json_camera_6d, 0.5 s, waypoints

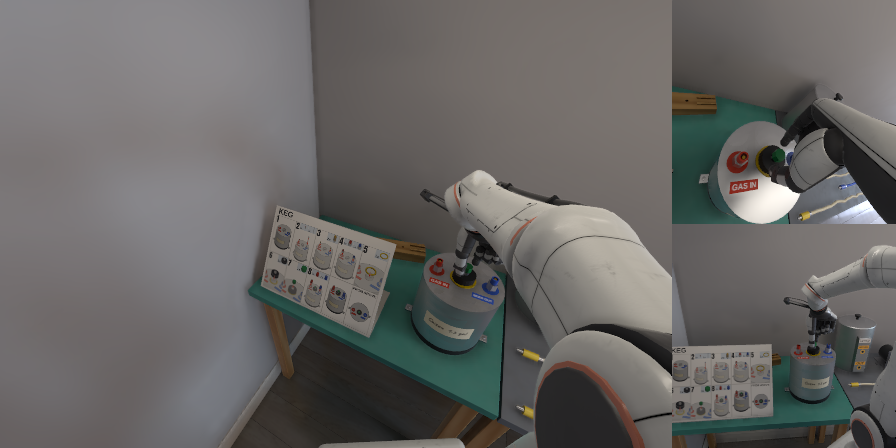R 347 105 703, 0 79 62, 85 -33 42, 24, tips 22 35 176, 21 99 178, 9 62 102, -14 58 90, -31 57 82. Base. Camera 787, 0 -79 -61
{"arm": {"position": [0.347, 0.105, 0.703], "rotation": [-0.534, -0.519, 0.667, 0.845, -0.330, 0.421], "gripper": 0.024, "thumb": [0.022, 0.035, 0.176], "index": [0.021, 0.099, 0.178], "middle": [0.009, 0.062, 0.102], "ring": [-0.014, 0.058, 0.090], "little": [-0.031, 0.057, 0.082]}, "base": [0.000, 0.000, 0.000]}

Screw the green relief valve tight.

{"arm": {"position": [0.338, 0.121, 0.682], "rotation": [-0.535, -0.519, 0.667, 0.845, -0.330, 0.421], "gripper": 0.024, "thumb": [0.022, 0.034, 0.176], "index": [0.021, 0.098, 0.178], "middle": [0.009, 0.062, 0.106], "ring": [-0.014, 0.057, 0.094], "little": [-0.030, 0.055, 0.085]}, "base": [0.000, 0.000, 0.000]}
